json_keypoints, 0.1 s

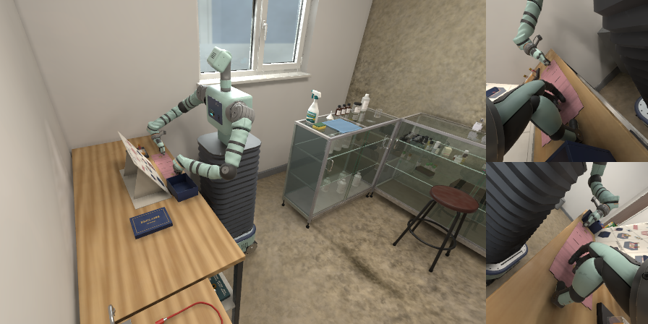R 343 -305 0, 0 11 -99, -1 99 11, 24, tips 13 14 90, 13 65 91, 5 36 62. L 339 10 0, 0 -11 -99, -1 99 -11, 25, tips 13 -13 90, 13 -65 91, 5 -36 62. Base. Camera 698 1247 864, -48 -71 -51, -84 54 5
{"right": {"points": [343.2, -318.5, 119.0, 343.5, -326.8, -2.7, 343.0, -282.7, 2.4], "thumb": [13.0, 13.7, 90.2], "index": [13.4, 64.8, 91.0], "middle": [5.3, 36.4, 62.1]}, "left": {"points": [338.4, 23.3, 119.2, 338.7, 32.1, -2.5, 338.9, -12.2, 2.4], "thumb": [13.3, -13.5, 90.3], "index": [13.4, -64.8, 91.5], "middle": [5.1, -36.5, 62.4]}, "base": [0.0, 0.0, 0.000]}

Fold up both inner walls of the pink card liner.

{"right": {"points": [344.1, -313.6, 117.2, 344.1, -321.1, -4.6, 343.5, -276.9, 0.8], "thumb": [14.0, 13.7, 91.2], "index": [13.4, 65.0, 91.1], "middle": [5.3, 36.4, 62.2]}, "left": {"points": [339.2, 17.3, 117.6, 339.2, 25.5, -4.3, 339.5, -19.3, 1.1], "thumb": [13.8, -13.0, 91.7], "index": [13.3, -64.5, 91.6], "middle": [5.1, -36.4, 61.7]}, "base": [0.1, 0.0, 0.000]}
